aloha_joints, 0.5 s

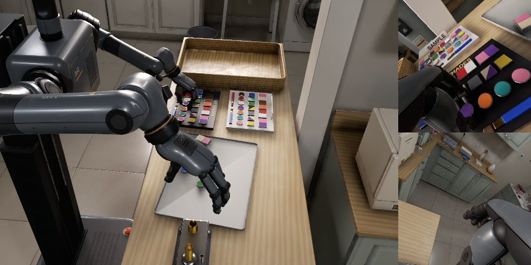R joints 40 123 -34 92 -71 63 -163, 503 -486 451, 0 0 -100, 94 -35 0, 96, tips 17 -13 122, 29 106 123, 6 107 125, -18 107 121. L joints -34 61 -2 124 36 -41 25, 398 400 30, -2 -1 -100, -100 8 2, 22, tips 16 -26 124, 25 -65 124, 6 -63 125, -13 -42 58. Torso joints 695. Base. Camera 534 -1025 1033, -4 77 -63, 100 7 2
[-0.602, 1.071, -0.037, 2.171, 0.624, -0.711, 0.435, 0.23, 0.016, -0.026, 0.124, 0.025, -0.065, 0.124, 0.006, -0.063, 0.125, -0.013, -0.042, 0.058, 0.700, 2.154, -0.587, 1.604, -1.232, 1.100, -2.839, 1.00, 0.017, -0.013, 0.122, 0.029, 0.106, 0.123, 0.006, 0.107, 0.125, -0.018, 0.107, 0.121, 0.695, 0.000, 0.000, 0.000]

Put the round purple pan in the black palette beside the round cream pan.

[-0.597, 1.060, -0.047, 2.174, 0.587, -0.726, 0.445, 0.34, 0.016, -0.020, 0.124, 0.026, -0.071, 0.124, 0.006, -0.072, 0.125, -0.013, -0.041, 0.059, 0.699, 2.152, -0.585, 1.603, -1.234, 1.102, -2.838, 1.00, 0.017, -0.013, 0.122, 0.029, 0.106, 0.124, 0.006, 0.107, 0.125, -0.018, 0.107, 0.121, 0.695, 0.000, 0.000, 0.000]
